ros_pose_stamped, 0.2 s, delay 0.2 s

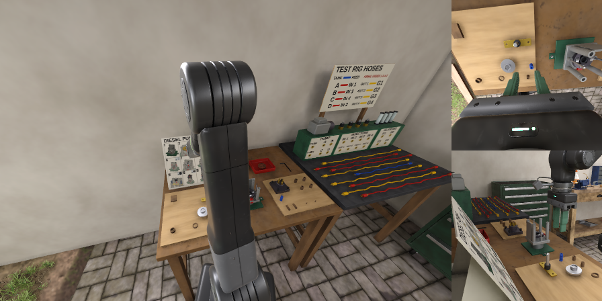R 430 126 160, 0 -1 -100, 37 -93 1, 33. Base. Camera -81 12 700, 83 11 -55, 13 -99 0
pose: {position: {x: 0.4299, y: 0.1259, z: 0.1603}, orientation: {x: 0.982, y: 0.187, z: 0.000, w: 0.005}}
gripper: {position: 0.0326}
base: {forward: 0.0000, left: 0.0000, turn_left: 0.000}

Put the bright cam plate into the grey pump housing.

pose: {position: {x: 0.3855, y: 0.1804, z: 0.1149}, orientation: {x: 0.982, y: 0.187, z: 0.000, w: 0.001}}
gripper: {position: 0.0366}
base: {forward: -0.0001, left: 0.0001, turn_left: 0.000}
